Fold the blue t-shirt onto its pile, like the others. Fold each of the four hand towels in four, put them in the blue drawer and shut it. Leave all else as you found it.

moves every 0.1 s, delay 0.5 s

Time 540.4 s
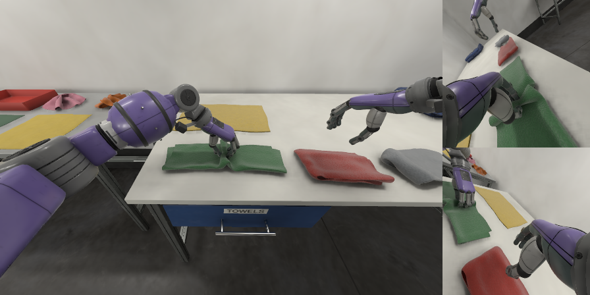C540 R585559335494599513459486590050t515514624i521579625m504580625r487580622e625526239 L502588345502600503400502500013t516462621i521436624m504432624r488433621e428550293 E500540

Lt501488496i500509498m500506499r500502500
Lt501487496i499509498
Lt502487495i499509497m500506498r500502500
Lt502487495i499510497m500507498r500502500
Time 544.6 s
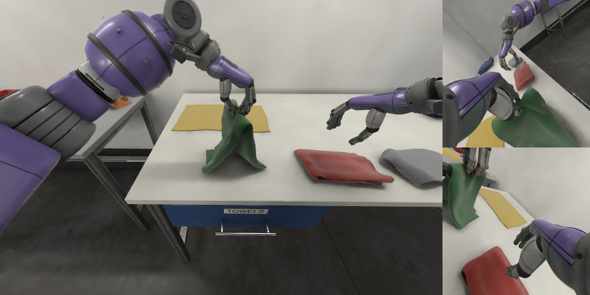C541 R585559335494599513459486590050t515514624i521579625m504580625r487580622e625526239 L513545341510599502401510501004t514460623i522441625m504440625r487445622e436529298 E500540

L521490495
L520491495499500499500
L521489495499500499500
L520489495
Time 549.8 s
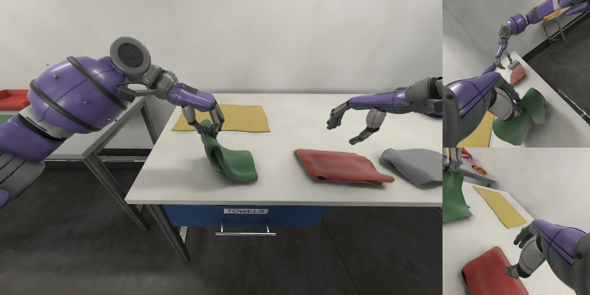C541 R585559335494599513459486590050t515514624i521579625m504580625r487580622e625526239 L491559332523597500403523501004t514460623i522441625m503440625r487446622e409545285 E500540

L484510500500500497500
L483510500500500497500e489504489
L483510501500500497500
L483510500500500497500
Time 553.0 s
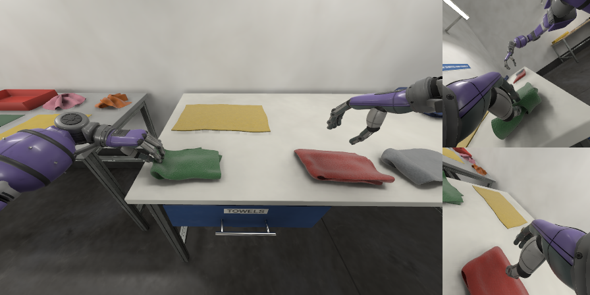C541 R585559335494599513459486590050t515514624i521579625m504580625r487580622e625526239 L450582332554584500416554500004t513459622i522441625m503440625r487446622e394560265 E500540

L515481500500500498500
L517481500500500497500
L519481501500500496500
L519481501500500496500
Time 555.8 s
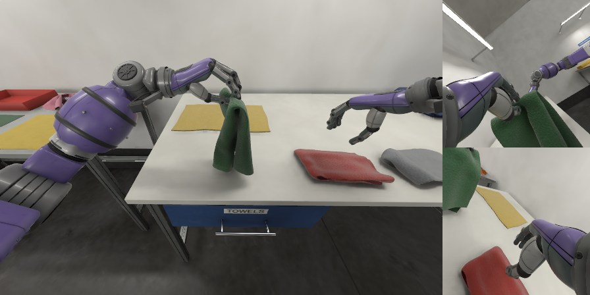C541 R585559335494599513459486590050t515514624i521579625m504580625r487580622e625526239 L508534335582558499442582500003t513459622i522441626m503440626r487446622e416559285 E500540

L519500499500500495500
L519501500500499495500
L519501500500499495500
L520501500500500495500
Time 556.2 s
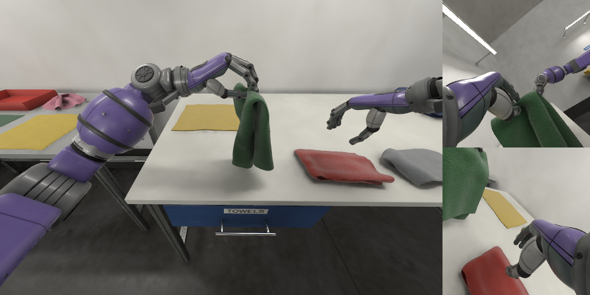C541 R585559335494599513459486590050t515514624i521579625m504580625r487580622e625526239 L519531335587550499450587500003t513459622i522441626m503440626r487446622e424561288 E500540

L520500500500500495500
L518500500500500495500
L511500499
hold
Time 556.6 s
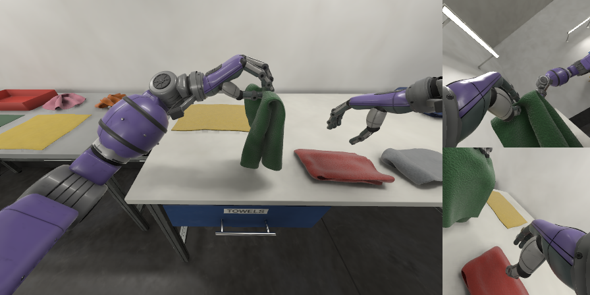C541 R585559335494599513459486590050t515514624i521579625m504580625r487580622e625526239 L527531335590544499456590500003t513458622i522440626m503440626r487445622e431565289 E500540

L500500500
hold
hold
hold
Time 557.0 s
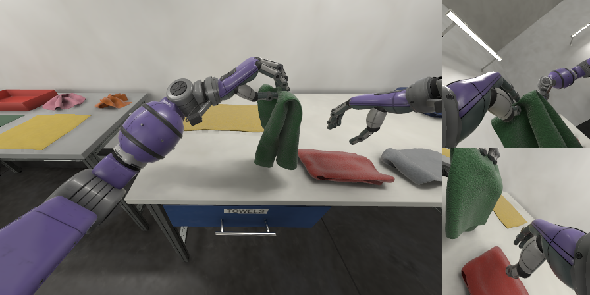C541 R585559335494599513459486590050t515514624i521579625m504580625r487580622e625526239 L535531335593538499462593500003t513458622i522440626m503440626r487445622e438568289 E500540

hold
hold
hold
hold
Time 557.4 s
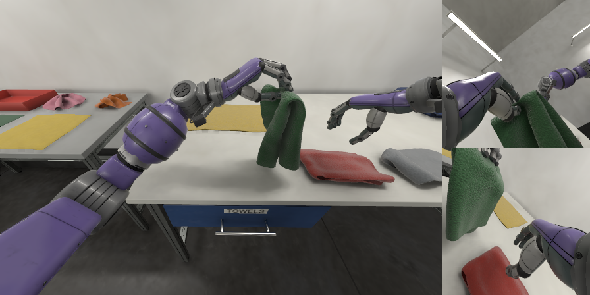C541 R585559335494599513459486590050t515514624i521579625m504580625r487580622e625526239 L536531335593537499463593500003t513458622i522440626m503440626r487445622e438568289 E500540

hold
hold
hold
hold
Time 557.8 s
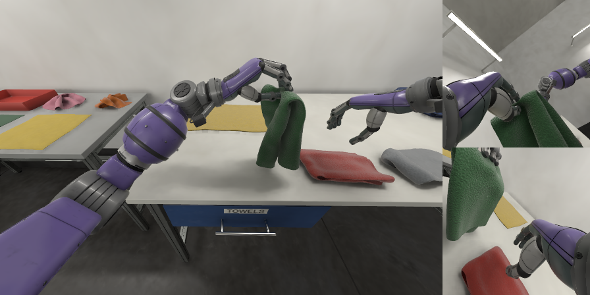C541 R585559335494599513459486590050t515514624i521579625m504580625r487580622e625526239 L536531335593537499463593500003t513458622i522440626m503440626r487445622e438568289 E500540

hold
hold
hold
hold
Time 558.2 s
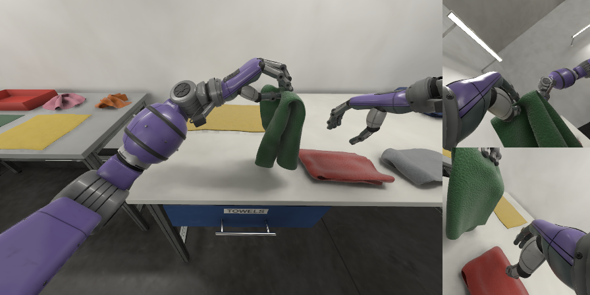C541 R585559335494599513459486590050t515514624i521579625m504580625r487580622e625526239 L536531335593537499463593500003t513458622i522440626m503440626r487445622e438568289 E500540

hold
hold
hold
hold
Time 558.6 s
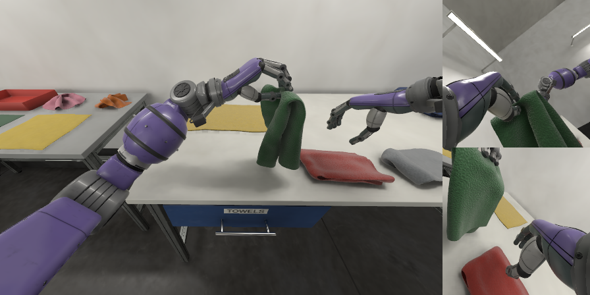C541 R585559335494599513459486590050t515514624i521579625m504580625r487580622e625526239 L536531335593537499463593500003t513458622i522440626m503440626r487445622e438568289 E500540

hold
hold
hold
hold
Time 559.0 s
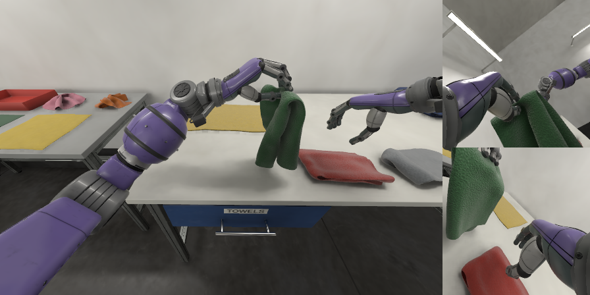C541 R585559335494599513459486590050t515514624i521579625m504580625r487580622e625526239 L536531335593537499463593500003t513458622i522440626m503440626r487445622e438568289 E500540

hold
hold
hold
hold
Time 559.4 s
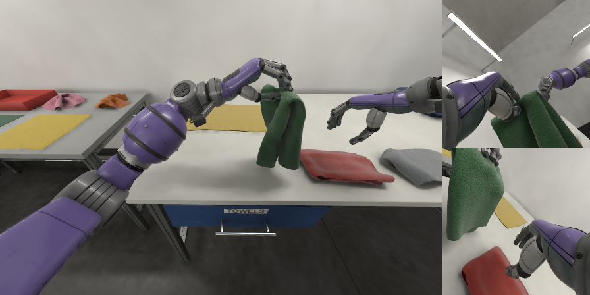C541 R585559335494599513459486590050t515514624i521579625m504580625r487580622e625526239 L536531335593537499463593500003t513458622i522440626m503440626r487445622e438568289 E500540

hold
hold
hold
hold
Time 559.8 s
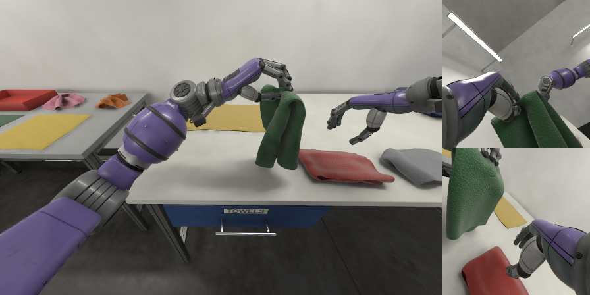C541 R585559335494599513459486590050t515514624i521579625m504580625r487580622e625526239 L536531335593537499463593500003t513458622i522440626m503440626r487445622e438568289 E500540

hold
hold
L499501500
L495505499
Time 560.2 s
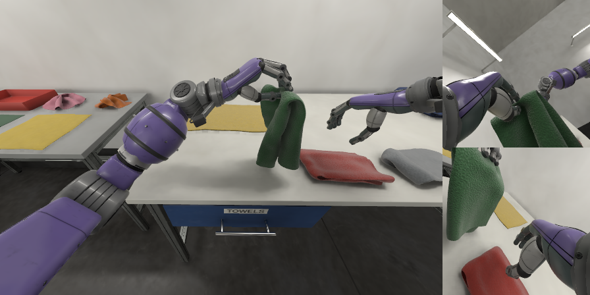C541 R585559335494599513459486590050t515514624i521579625m504580625r487580622e625526239 L536531335593537499463593500003t513458622i522440626m503440626r487445622e438568289 E500540

L491510499
L488512498e490506494
L488512498
L488513498
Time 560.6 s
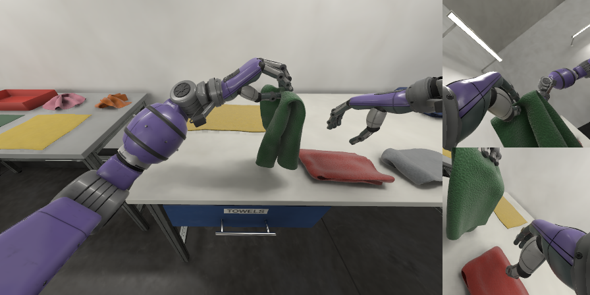C541 R585559335494599513459486590050t515514624i521579625m504580625r487580622e625526239 L536531335593537499463593500003t513458622i522440626m503440626r487445622e438568289 E500540

L489513499
L489513498
L488512498
L485510499500500501500
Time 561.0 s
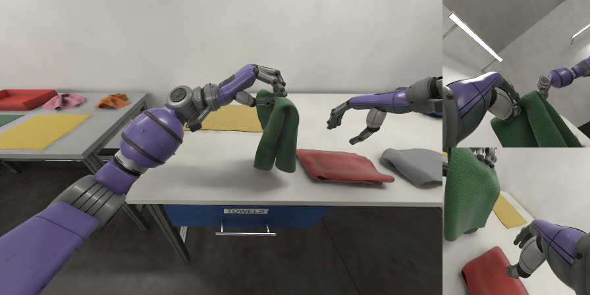C541 R585559335494599513459486590050t515514624i521579625m504580625r487580622e625526239 L532536334593537499463593500003t513458622i522440626m503440626r487445622e434571287 E500540

L483509499500500502500
L482509499
L482509499500501502500
L482509499e486499494
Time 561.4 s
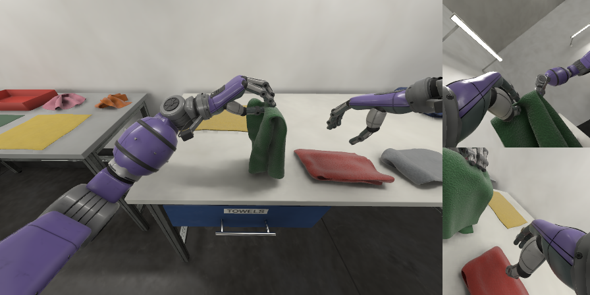C541 R585559335494599513459486590050t515514624i521579625m504580625r487580622e625526239 L527541333593537499463593500003t513458622i522440626m503440626r487445622e431574283 E500540

L482509499500500502500e486499494
L482509499500500502500e488501493
L482508499500500502500e489501493
L482509500500500502500e489501493
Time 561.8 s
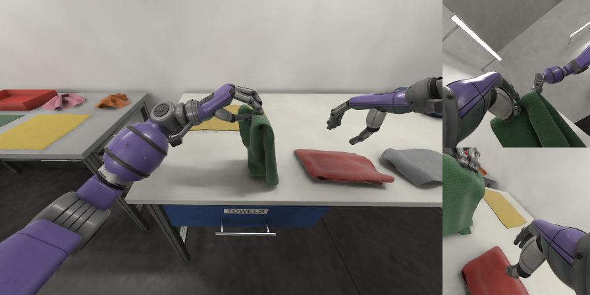C541 R585559335494599513459486590050t515514624i521579625m504580625r487580622e625526239 L519545333592539500461592500003t513458622i522440626m503440626r487445622e426576281 E500540

L483509499500500502500e490500494
L483509500500500502500e489499494
L482508499500500503500e489498495
L482509500500500504500e489498495
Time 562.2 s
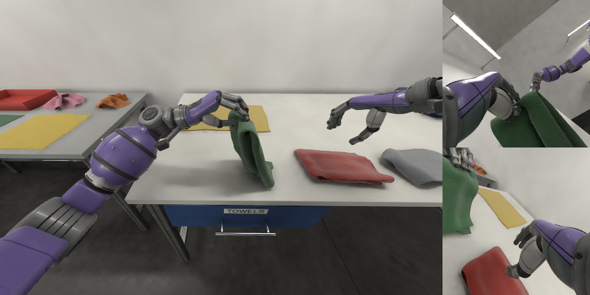C541 R585559335494599513459486590050t515514624i521579625m504580625r487580622e625526239 L512549333591542499458591500003t513458622i522440626m503440626r487445622e421576278 E500540

L482510500500501504500e490497495
L483510500500500504500
L484509500500500504500
L489506500
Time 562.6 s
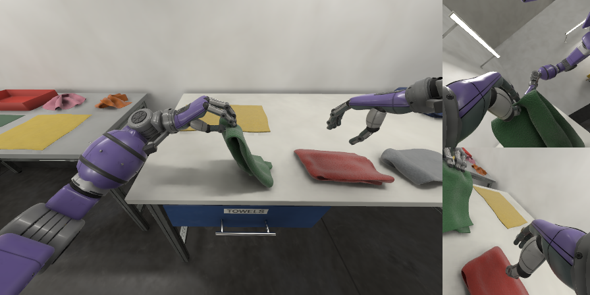C540 R585559335494599513459486590050t515514624i521579625m504580625r487580622e625526239 L504553332589545500455589500003t513458622i522440626m503440626r487446622e416576275 E500540

hold
Lm501508497
hold
hold
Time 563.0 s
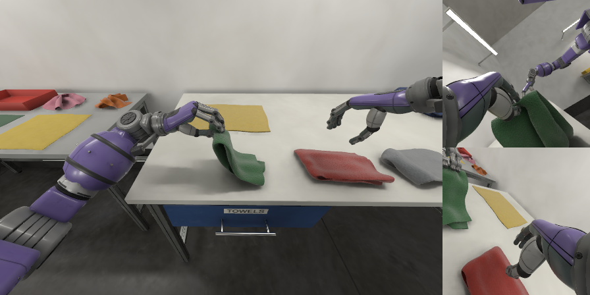C541 R585559335494599513459486590050t515514624i521579625m504580625r487580622e625526239 L496557332586550500450586500003t513459622i522441626m503440626r487446622e411574273 E500540

L495502500500500501500
L488506500500500502500t504483493
L483509500500500503500
L483509500500500504500
L483509500500500505500
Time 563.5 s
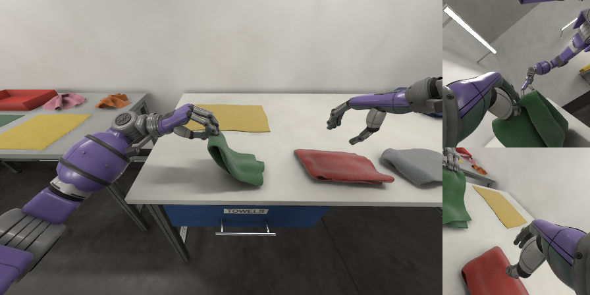C541 R585559335494599513459486590050t515514624i521579625m504580625r487580622e625526239 L495558332586551499449586500003t513459622i522441626m504440626r487446622e411574272 E500540

L484509500500500505500
L484509500500500505500
L485509500500500505500
L485509500500500504500e491493497
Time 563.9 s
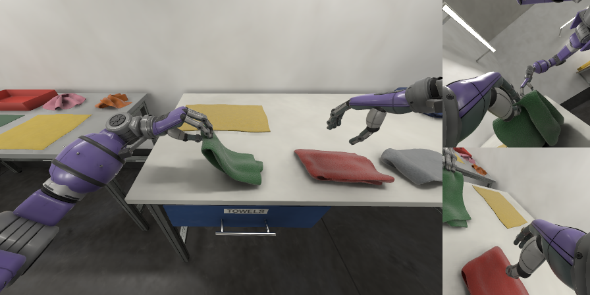C541 R585559335494599513459486590050t515514624i521579625m504580625r487580622e625526239 L488562332584555499445584500003t514459622i522441626m504440626r487446622e408574271 E500540

L485509500500500504500
L484508500500500505500
L484508500500501505500
L484508500500500505500
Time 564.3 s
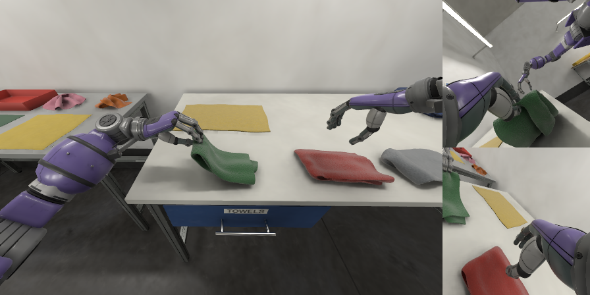C541 R585559335494599513459486590050t515514624i521579625m504580625r487580622e625526239 L482565332580560500440580500003t514459622i522441625m504440626r487446622e406572269 E500540

L485509500500500505500
L485509500500500505500
L486508500500500505500
L486508500500500505500
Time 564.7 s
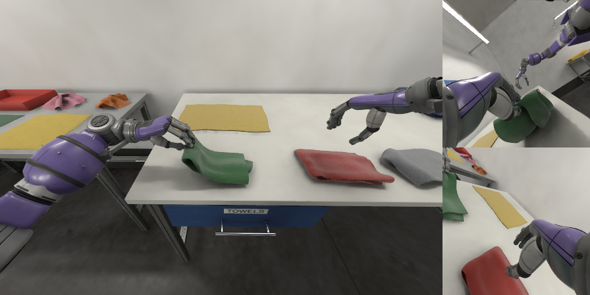C541 R585559335494599513459486590050t515514624i521579625m504580625r487580622e625526239 L475569332576565500435576500003t514459622i522441625m504441626r487446622e402570268 E500540

L486508500500500505500
L486508500500500505500
L486508500500500505500
L486509500500500505500
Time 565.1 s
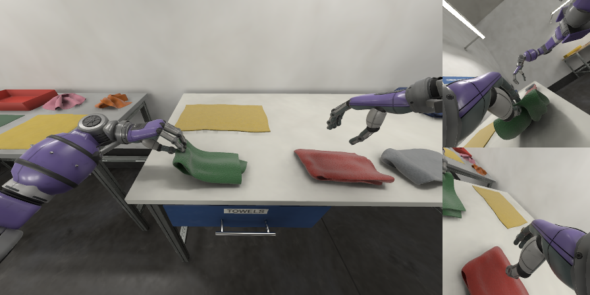C541 R585559335494599513459486590050t515514624i521579625m504580625r487580622e625526239 L468573332571571500429571500003t514459623i522441625m504441626r487446622e400568266 E500540

L486509500500500505500
L487508500500500505500
L488507500500500505500
L489507500500500504500
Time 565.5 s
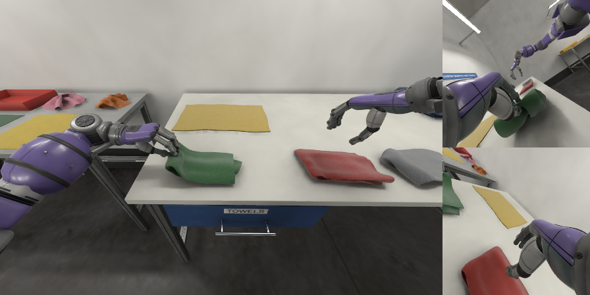C541 R585559335494599513459486590050t515514624i521579625m504580625r487580622e625526239 L463577332566575500425566500004t514460623i522441625m504441626r487446622e398567266 E500540

L489507500500500504500
L490507500500500504500
L490507500500500504500e497495501
L492506500500500503500e497495500
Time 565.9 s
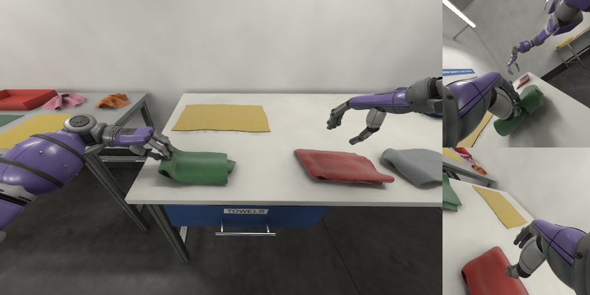C541 R585559335494599513459486590050t515514624i521579625m504580625r487580622e625526239 L456581332560580500420560500004t514460623i522441625m504441626r487446622e397565265 E500540

hold
hold
hold
R490501500i500499500
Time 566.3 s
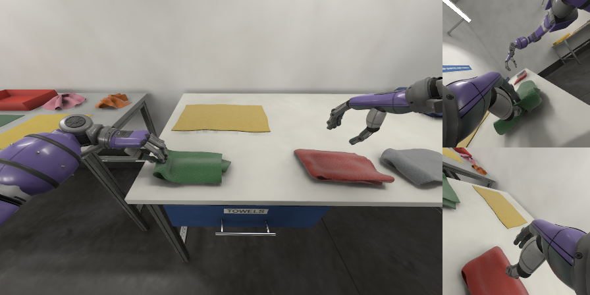C541 R585559335494599513459486590050t515514624i521579625m504580625r487580622e625526239 L451584332555583500417555500004t514460623i522442625m504441625r487446622e396564265 E500540

R479502499499500499500t500501500i500500501r500499500
R475503499i500499500m500499500
R475504499m500499500
R475503500t500505500i500497500m500498500
R475503500499500500500t500501500i499500500m500499500r500499500e496493510
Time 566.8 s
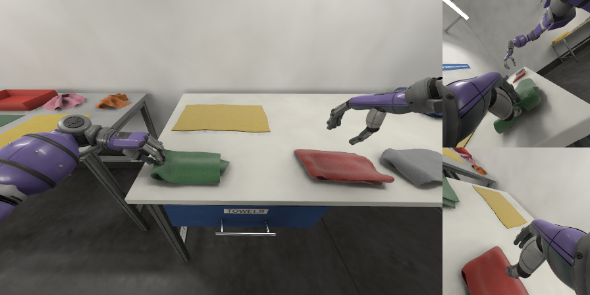C541 R585559335494599513459486590050t515514624i521579625m504580625r487580622e624526240 L450585332554584500416554500004t514460623i522442625m504441625r487446622e395564264 E500540

R475503500i500499500e495492512
R475503499t500499500m500499500e495495512
R474503499e495495512
R475503499499500500500r500499500
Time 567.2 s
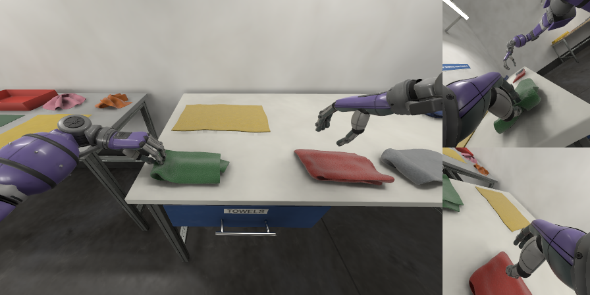C541 R574560335495599512459487590048t515515624i521578625m504579625r487579622e623525244 L450585332554584500416554500004t514460623i522442625m504441625r487446622e395564264 E500540

R476503500
R475504499
R475503499t500505500i500498500m500499500
R475504499499500499500t500501500i500499500r500499500
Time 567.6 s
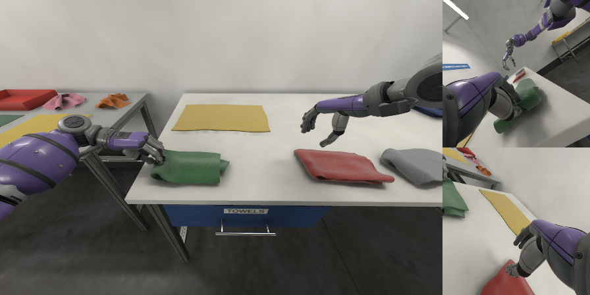C541 R564562335495599511459488590046t515516624i521577625m504578625r487578622e621522249 L450585332554584500416554500004t514460623i522442625m504441625r487446622e395563264 E500540

R476505500t500504500i500498500m500499500
R477506500t500499500i500499500e491493514
R478506499
R478505499m500499500r500499500
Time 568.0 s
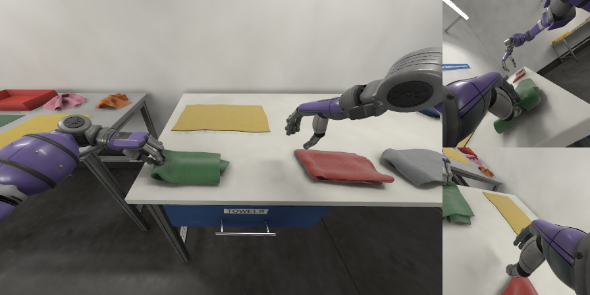C541 R553563334495599510459489590046t515516624i521577625m504577625r488577622e618520255 L450585332554584500416554500004t514460623i522442625m504441625r487446622e395564264 E500540

R477507499499500500500
R478507500
R478506500499500500500t500501500
R478506499t501500500r500499500
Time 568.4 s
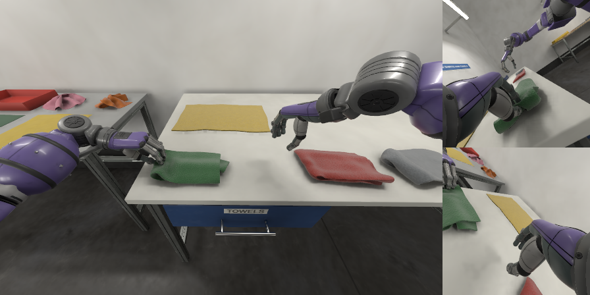C541 R543565334496600509459490591041t515519624i521575625m504576625r488577622e614517262 L450585332554584500416554500004t514460623i522442625m504441625r487446622e395564264 E500540

R477506499t500504500i500498500m500499500
R478507499499500499500t500501500i500499500e486496515
R478507499t500504500i500498500m500499500e485496515
R479505499t500499500i500501500e485498514
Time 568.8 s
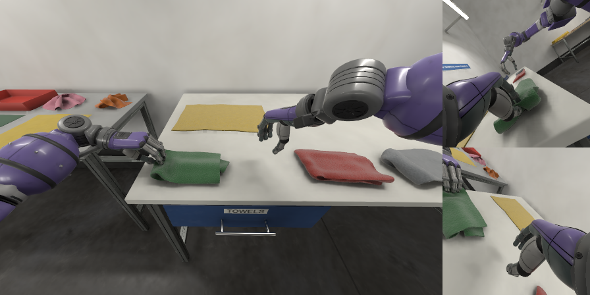C541 R533568334496600508459491591042t515518624i521575625m504575625r488576622e609517269 L450585332554584500416554500004t514460623i522442625m504441625r487446622e395564264 E500540

R486504499e490499509
R495501500i500501500
hold
hold
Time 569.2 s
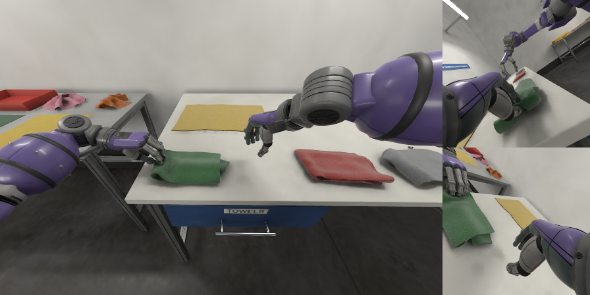C541 R525571334497600507459492591039t515520624i521574625m504574625r488575622e604516274 L450585332554584500416554500004t514460623i522442625m504441625r487446622e395564264 E500540

R495503503502505501500
R490507506504511501500
R487509508505514501500
R487509508506515501500
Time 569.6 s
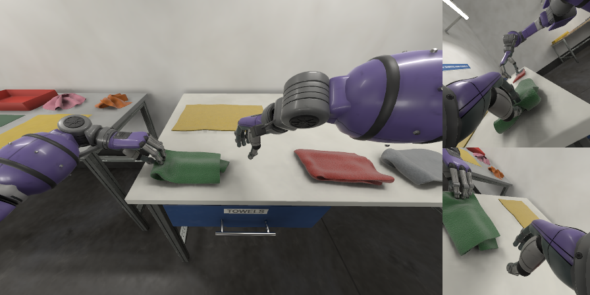C541 R519572333497600507459493591040t515519624i521575625m504574625r488575622e600515278 L450585332554584500416554500004t514460623i522442625m504441625r487446622e395564264 E500540

R488508508506514501500
R488508507506514501500
R487508508506514500500e474503516
R487509508506514500500
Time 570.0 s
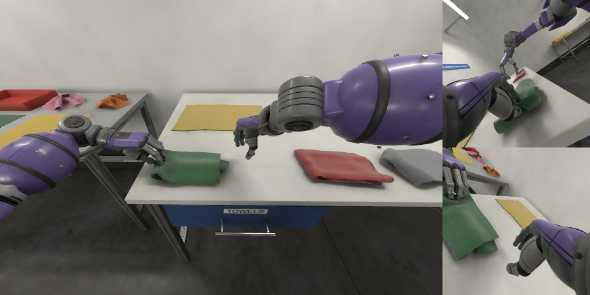C540 R516574335497599510468489594040t515519624i521575625m504574625r488575622e595517282 L450585332554584500416554500004t514460623i522442625m504441625r487446622e395564265 E500540

R487508507506514501500
R489509506506513501500
R492508504504508500500
R496509502501503500500
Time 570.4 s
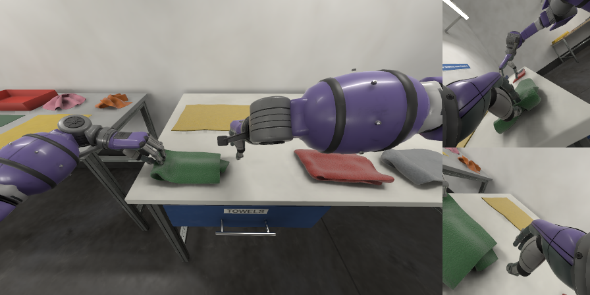C541 R511577339499598519489481598040t515519624i521575625m504574625r488575622e586520289 L450585332554584500416554500004t514460623i522442625m504441625r487446622e395564264 E500540

R499508501
R499509500
R499508499
R499508500
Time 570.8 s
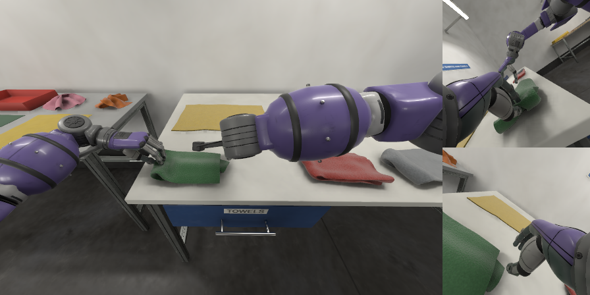C541 R507580342502596527507473596040t515519624i521575625m504574625r488575622e577522293 L450585332554584500416554500004t514460623i522442625m504441625r487446622e395564264 E500540

R499508500e498501501
R499508500
R503505501
R507502502
